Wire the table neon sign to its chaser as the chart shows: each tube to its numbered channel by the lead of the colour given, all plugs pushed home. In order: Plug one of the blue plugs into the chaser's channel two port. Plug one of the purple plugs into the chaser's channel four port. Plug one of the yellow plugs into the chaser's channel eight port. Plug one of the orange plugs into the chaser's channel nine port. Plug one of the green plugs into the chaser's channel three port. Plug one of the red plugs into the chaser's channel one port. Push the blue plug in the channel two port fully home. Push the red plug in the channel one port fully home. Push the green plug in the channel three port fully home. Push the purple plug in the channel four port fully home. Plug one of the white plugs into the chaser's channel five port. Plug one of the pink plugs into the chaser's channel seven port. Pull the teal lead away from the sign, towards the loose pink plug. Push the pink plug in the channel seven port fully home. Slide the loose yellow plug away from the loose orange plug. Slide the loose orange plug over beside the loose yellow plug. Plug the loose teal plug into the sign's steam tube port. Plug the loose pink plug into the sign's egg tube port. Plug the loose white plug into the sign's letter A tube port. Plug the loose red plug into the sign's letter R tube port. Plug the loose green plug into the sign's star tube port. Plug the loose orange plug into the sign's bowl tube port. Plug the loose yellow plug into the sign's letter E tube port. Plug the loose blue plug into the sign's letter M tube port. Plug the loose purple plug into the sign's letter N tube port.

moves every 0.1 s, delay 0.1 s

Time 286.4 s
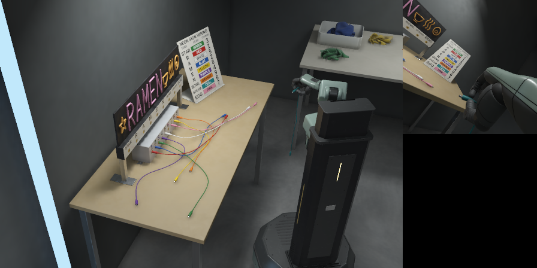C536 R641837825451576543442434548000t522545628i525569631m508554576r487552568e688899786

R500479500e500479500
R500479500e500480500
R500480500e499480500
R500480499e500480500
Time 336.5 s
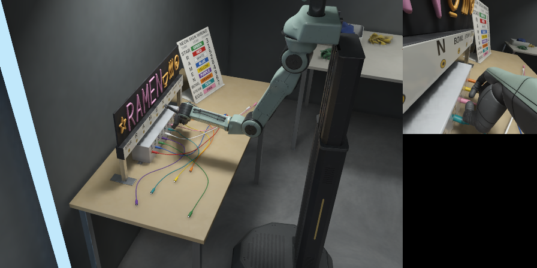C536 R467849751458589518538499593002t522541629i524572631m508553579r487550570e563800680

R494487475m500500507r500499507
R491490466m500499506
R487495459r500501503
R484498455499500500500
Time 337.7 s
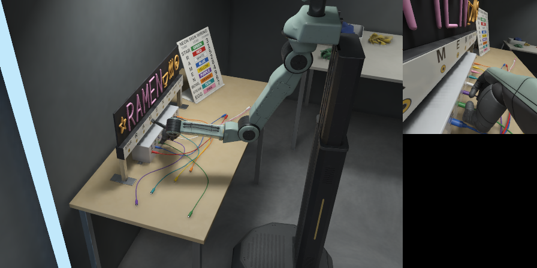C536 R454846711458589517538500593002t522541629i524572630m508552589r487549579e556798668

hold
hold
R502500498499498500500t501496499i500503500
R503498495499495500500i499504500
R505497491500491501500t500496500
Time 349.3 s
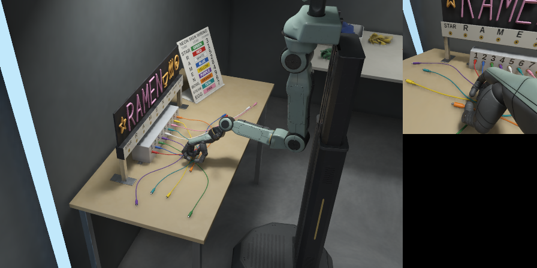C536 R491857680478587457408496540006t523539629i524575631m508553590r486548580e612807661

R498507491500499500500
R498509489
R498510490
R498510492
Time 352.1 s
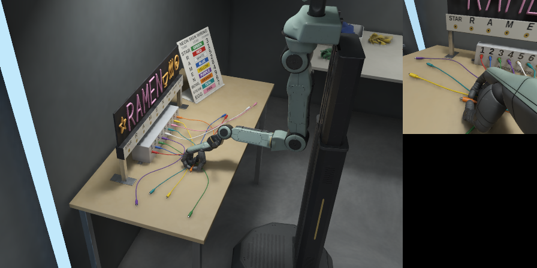C536 R490865675478588457408496539000t522543629i525567631m508552582r487549573e612807662

hold
Rt501508496m500501497r500501497
hold
hold
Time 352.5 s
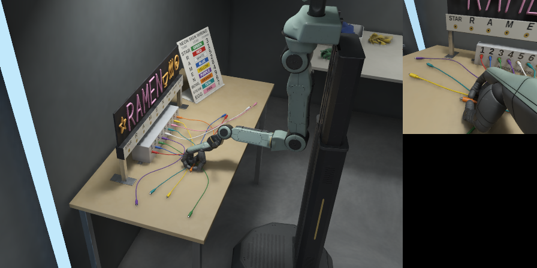C536 R490865675478587457408496539000t522543629i525567631m508552577r487550570e612807662

Rm500501499r499502499
hold
R500500499
R500498497
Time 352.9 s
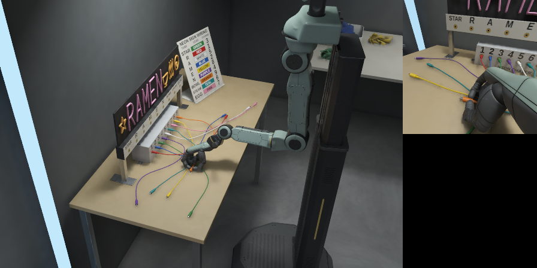C536 R490865675478587457408496539000t522543629i525567631m508554576r486552568e612807662

R499495493t501507497i501493496r500500499
R498492488500501500500t500505498i500495497
R497492480500504500500t500504499i500496498m500500501r500499501
R496494472500506500500t500504498i501496498m500500502
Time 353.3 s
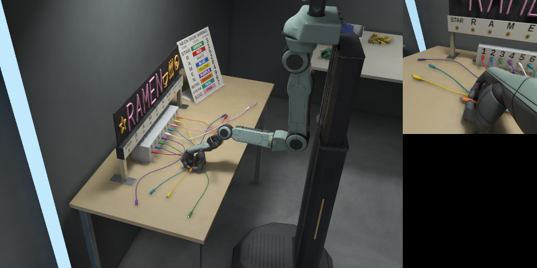C536 R490863671478587457408497540000t522543629i525567631m508554575r486552567e613806662

R496497468500507500500t501505498i501495498
R496499468499508500500t501506497i501494497m500499500
R496500469499508501500t501507497m500500499r500500499
R496500468500508501500i501493496
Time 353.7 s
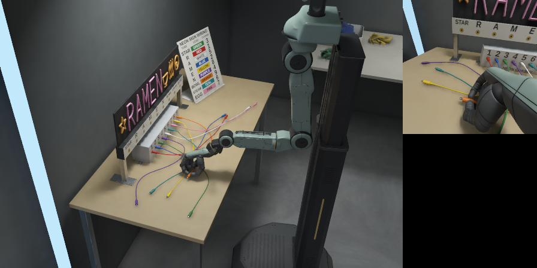C536 R488862658474588459413497549000t522543629i525567631m508554577r486551569e616806666

R496500468499508500500t501508496r500501499
R495501469499507500500i502492495
R495503471499506500500
R496504477499504500500
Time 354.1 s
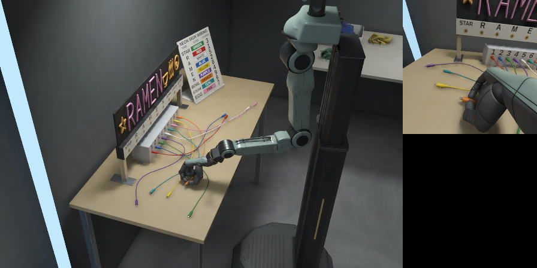C536 R486862645468587463420496560000t522543629i525567631m508554576r486552567e614806670

R498506484
R499506490t501507497i501493496
R499504494500500500500t500505498i500495498m500500499
Rt500504498i500496498m500500501
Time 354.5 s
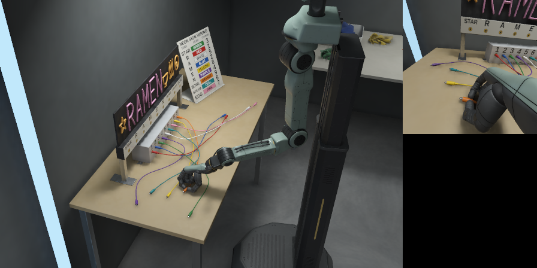C536 R484864637467587464422497563000t522543629i525567631m508554576r486552567e610807670

R500501499r500499501
Rm500499502r500499502
hold
hold
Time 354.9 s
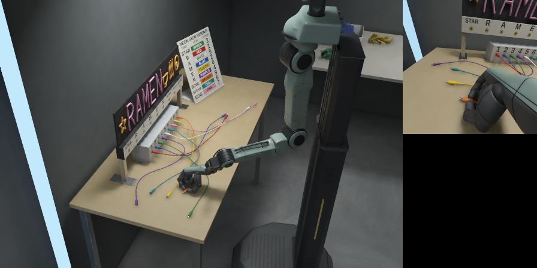C536 R484865636467587464422496563000t522543629i524567631m508554577r486551568e609807670

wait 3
Rt501503499i501497499m500500501
Rt500501500i500499500m500500501
Rt500499500i500501500m500500499
Rm500500499
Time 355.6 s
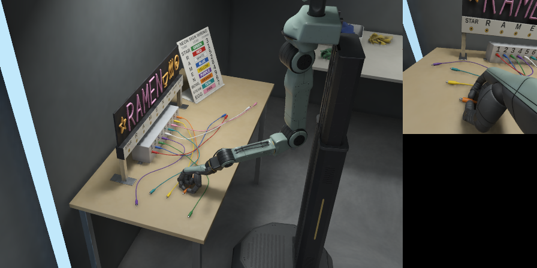C536 R484865636467587464422496563000t522542629i525567632m508553578r486551569e609807670

Rt500499500i500501500
Rt500498500i500501500
Rt500496500i499504500
Rt500492500i498510499m500499505r500499504
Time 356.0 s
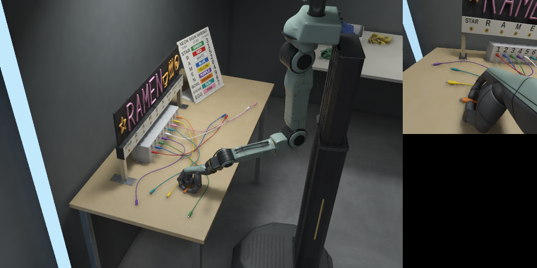C536 R484865636467587464422496563001t522541629i524569632m508553577r486551569e609807670

Rt500494500i499508499m500500507r500499506
Rt500498500m500500507r501498508
Rm500500507
Rr500499504
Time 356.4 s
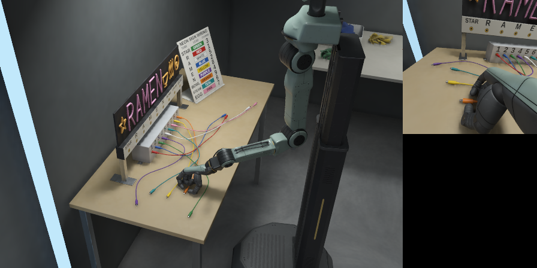C536 R484865636467587464422496563011t522535629i523577631m508553585r486549577e609807670

R500498501
R501496502m500500502
R503492504r500500501
R503486507500501500500
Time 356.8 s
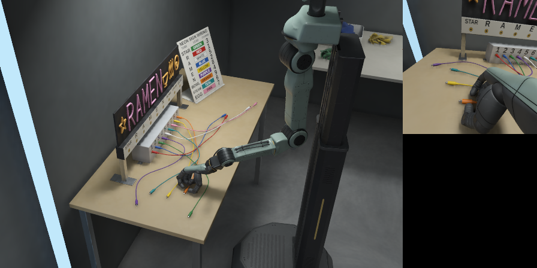C536 R485864636467587464422497563010t522535629i523578631m508552589r486549579e610807670

R501481509
R494480509500502500500
R483481508500503500500
R470486506500505499500
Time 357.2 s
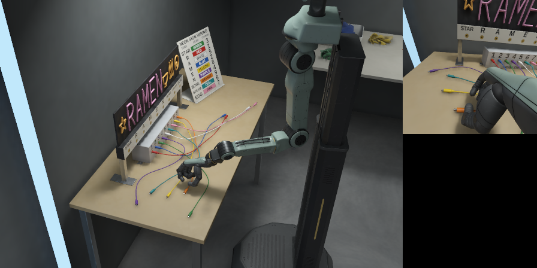C536 R483856640466587464424497565010t522535629i523578631m508552590r486549580e611807670

R461491503501506499500
R457495501501506500500
R457497501500506500500
R460500500500505500500
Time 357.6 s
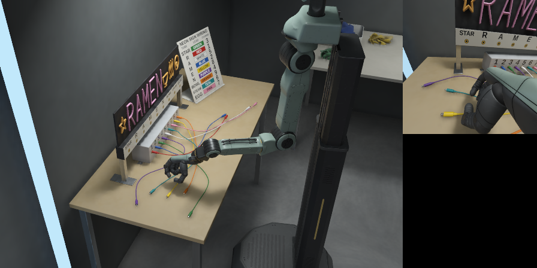C536 R466852642464587468429497571010t522535629i523578631m508552590r486549580e596807666

R464503499501504500500
R472508497501503500500
R481511496500503501500
R491510496
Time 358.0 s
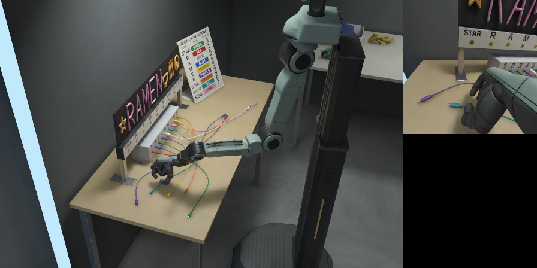C536 R451855641462588470434497575010t522536629i523578631m508552590r486549580e580805661

R497507497
hold
R500501500
hold
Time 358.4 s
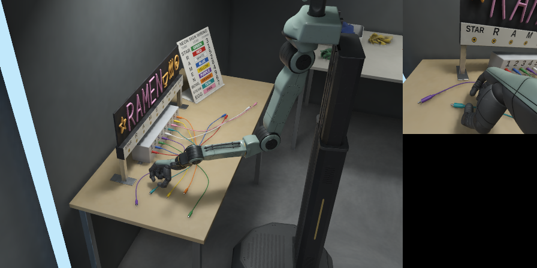C536 R450857640461587470434497575010t522536629i523578631m508552590r486549580e577805660

hold
R499501499
R497503497
R493507493
R491510491500499499500
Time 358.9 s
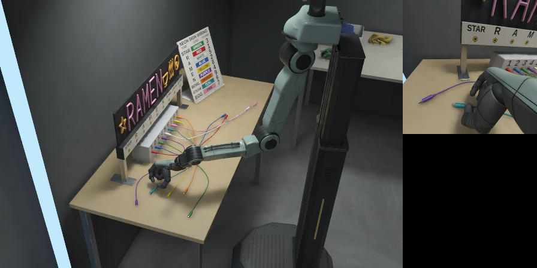C536 R449858639461587470434496575010t522536629i523578631m508552590r486549580e577804660

R492511492
R494510494
R497509497
R500508499
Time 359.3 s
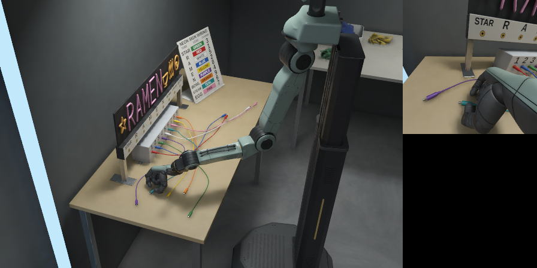C536 R445863636462588470434497575010t522536629i523578631m508552590r486549580e572803658

R500506499
R500504500
R500502500
hold
hold
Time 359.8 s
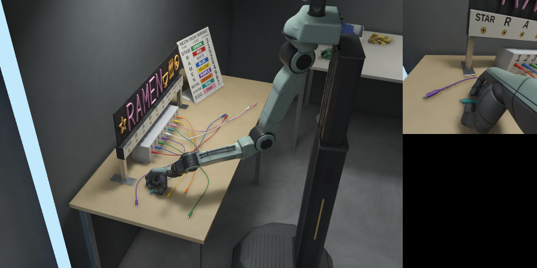C536 R445865636462588470434497575010t522536629i523578631m508552590r486549580e571803658

Rt500503500i500496500
Rt500504500i501495500
Ri501495500
Ri501495500
Ri500495500
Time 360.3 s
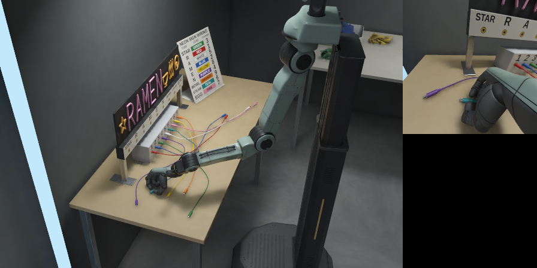C536 R445865635462588470434497575004t523539628i524573631m508552590r486549580e571803658

Rt499501500i500495500
Rt499503500i500495500
Rt500504500i501495500
Rt499500500i500499499
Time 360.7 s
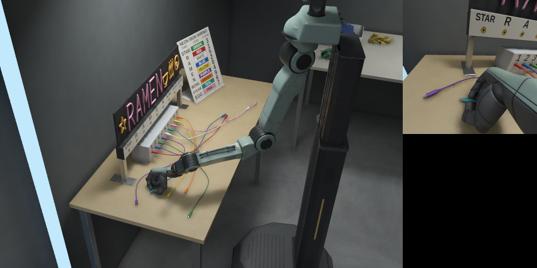C536 R445865635462588470434497575000t523541629i524567631m508552590r486549580e571803658

Rt500503498i501497497m500500498r500500498
Rt500505497i501494496m500499496r500500496
Rt500507497
Rt500507497i501493497m500500496r500500496
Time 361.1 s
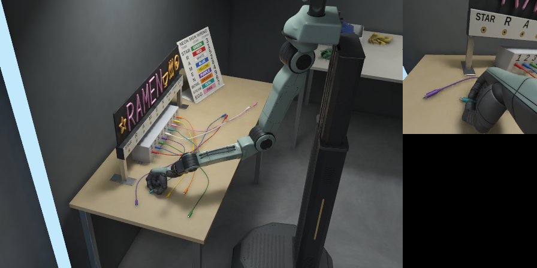C536 R445865636462588470434497575000t523541628i525566630m508552587r486549577e571803658

Rm500500496r500500497
Rt500507498i501494498m500500496r500500497
Rt500507497i501494497m500500496r500501497
Rm500500496r500501497
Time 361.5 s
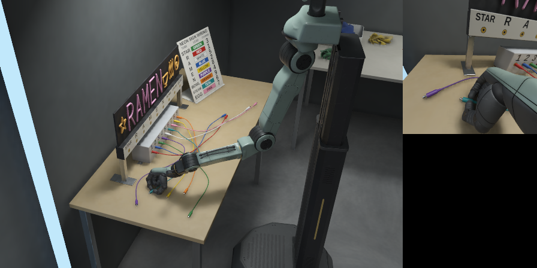C536 R445865636462588470434497575000t523541628i525566631m508551582r486549573e571803658

R500500500m500500496r500501497
R500497500m500501497r500501497
R500492502t500506497i501495497m500501498r500501497
R501486506500502500500t500504498i501497498m500501498r500501498
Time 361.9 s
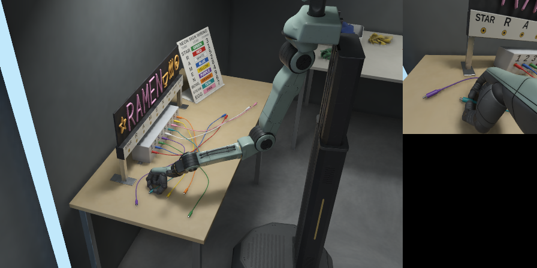C536 R445864636462588470434497575000t523541628i525566630m509552578r486550569e571803658

R504482514500504500500t500503499i500498499m500501499
R507479523500505500500i500497499m500501501r500500501
R510478532500507500500
R511479539501509500500t500504498i501496498m500500501
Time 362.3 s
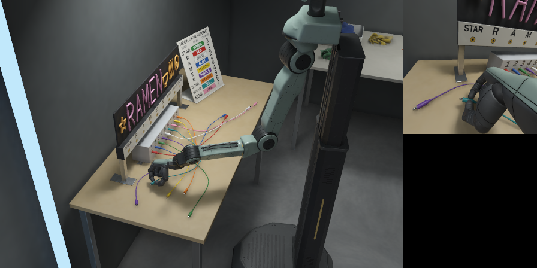C536 R448856644460588472439497579000t523541629i525566631m509553577r486551568e574804660

R512481544501510500500t500505498i501495498m500500499r500501500
R512483545500510500500t500506497i501495497r500501499
R512485546500510499500t501507497i501494497
R512485546501510499500
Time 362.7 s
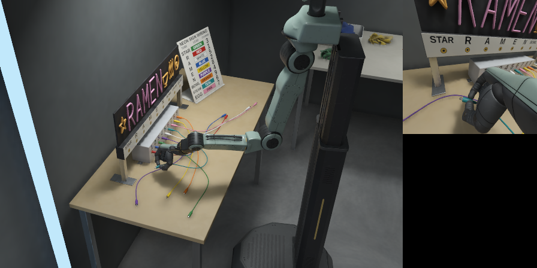C536 R453848663457588478451497587000t523541628i525566631m509554577r486552568e580805663

R513487546501510500500
R513488546501511500500t500508496i501492496m500501499
R513489546501511499500
R512490546501510499500
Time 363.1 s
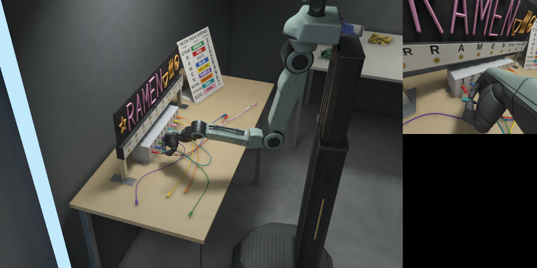C536 R458842684455588486465497594000t523542628i525566631m509554576r486552568e584806666

R512490546501510500500
R512490546501510500500
R513490546500510500500
R512489546500510499500
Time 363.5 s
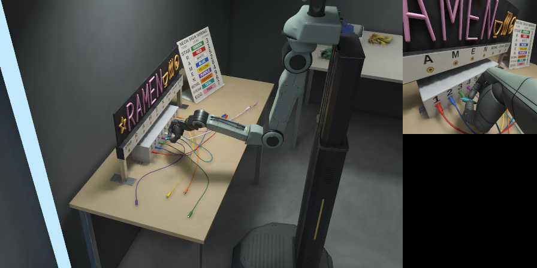C536 R464837705453588493479497598000t523542628i525566631m509554576r486552568e585806668

R512489546501510499500t500507497i501494497r500500499
R512490546501510499500t500508497i501493497
R512490545501511500500i502493496
R512489545501511500500t501508496
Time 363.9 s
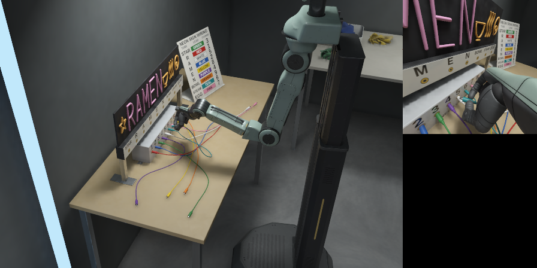C536 R469833725453588499494498600000t523542629i525566631m509554576r486552567e582806671

R513489546501510499500
R512489546501510499500
R512489546501510499500
R512489546500510500500
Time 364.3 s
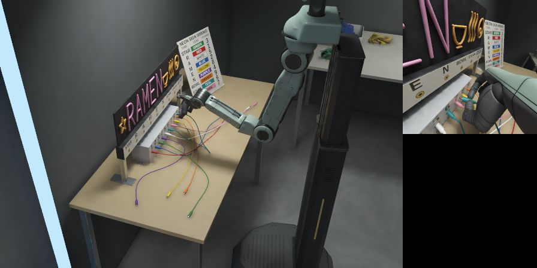C536 R475828746454589507509497600000t523542629i526566631m509554576r486552567e578805676

R512489545500510500500
R512488545501510499500
R512489545501510499500
R512489545501510499500
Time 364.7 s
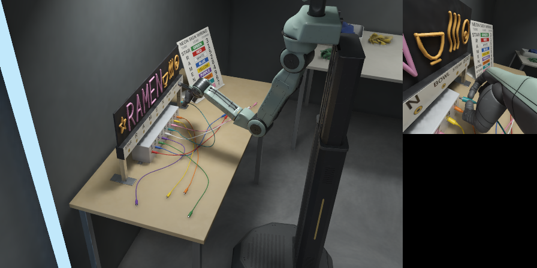C536 R480823767456589513524497597000t523542629i526566631m509554576r486552567e572802684

R509493542500509499500
R504498536500508500500
R498503527501506500500
R492508516
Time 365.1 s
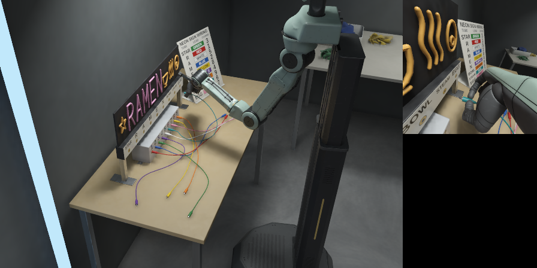C536 R483821785459589518536498593000t523542629i526566631m509554576r486552567e565798693

R491510509501501500500
R493509504
R495505501
Rt501507497i500493497
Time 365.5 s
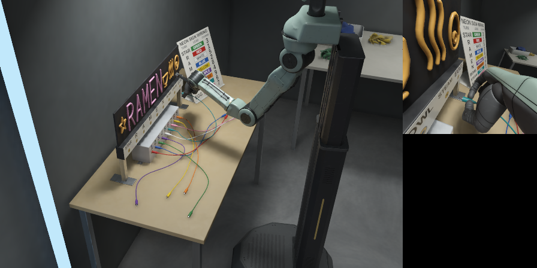C536 R480825789459589519537497593000t523542629i526566631m509554576r486552567e562796696

Rt501504498i500495498
Ri500496498m500499501r500500501
Rm500499502r500499502
Rt500504498
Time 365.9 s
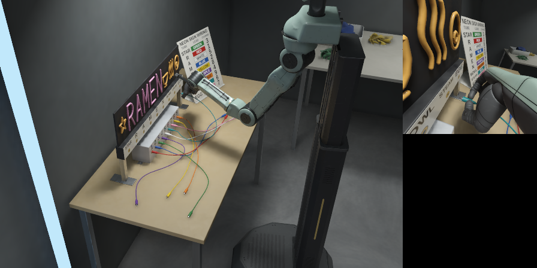C536 R479825789459589520537497593000t523542629i525566632m509554576r486552567e562795696

R499501501500501500500m500500502r500499502
R496501502
R492500503500501500500
R488501504500502499500
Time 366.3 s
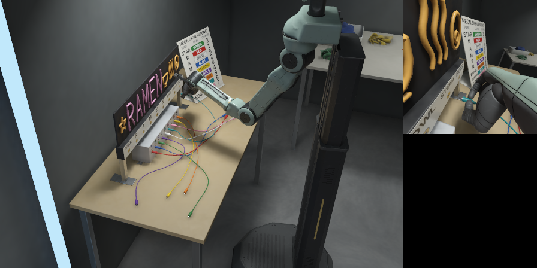C536 R478825789459589520538497592000t523542629i525566632m509554578r486550570e561795696

R487502505500502499500
R488501505
R491500503500501500500
R493499502
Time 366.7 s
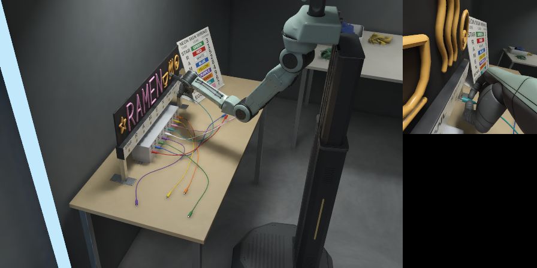C536 R473826791460589521540496592000t523542629i525566632m509554578r486550570e556792699

R496500501
R497500501
hold
R498500501t501505498i501495497m500500499r500501499
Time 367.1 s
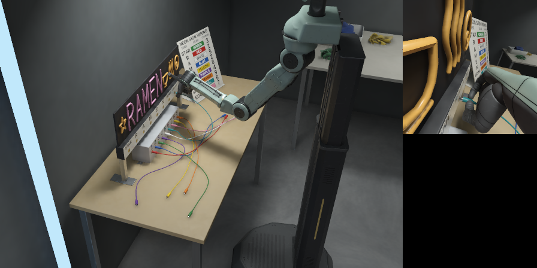C536 R471826792461589521541496591000t522542628i525566632m509554578r486550570e554790700

Rt502506498i501494497
Rt502507497i501494496m500500498r500501498
Ri501493496
Rt502508496i501492495
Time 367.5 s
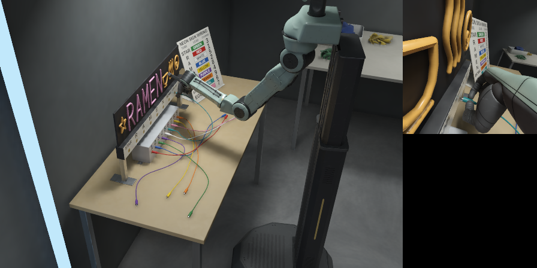C536 R471826792461589521541496591000t522542628i525566632m509554577r486552568e554790700

R498501502
hold
R498499501t502508497
R498498500
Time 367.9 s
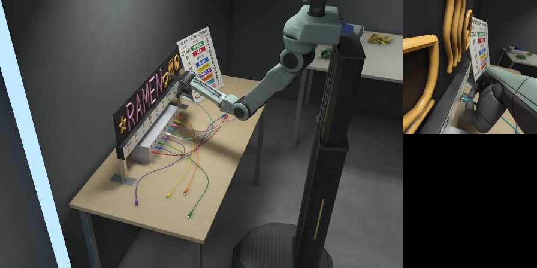C536 R471826792461589521541496591000t522542628i525566632m509554576r486552568e554790700

R498498500
hold
hold
hold
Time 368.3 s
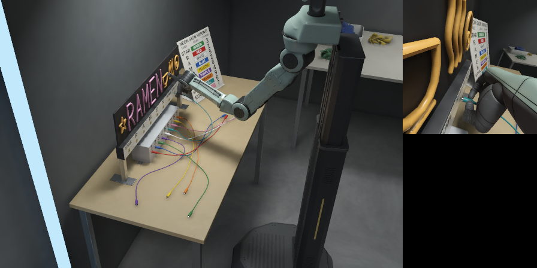C536 R471826792460589521541496591000t522542629i525566631m509554576r486552568e554790700

R500500501
hold
hold
R499500501t503513494i503488493r500500501
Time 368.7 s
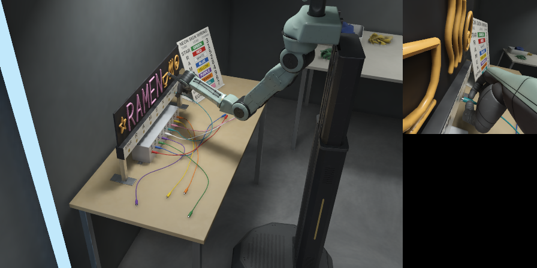C536 R471826792460589521541496591000t522542629i525566631m509554576r486552568e554790700

R499499501t504519490i504482489m500500501
R498498501t503520489i503481488m499500500
R497497501t503521489i501480487r500500499
R496498501m500500499
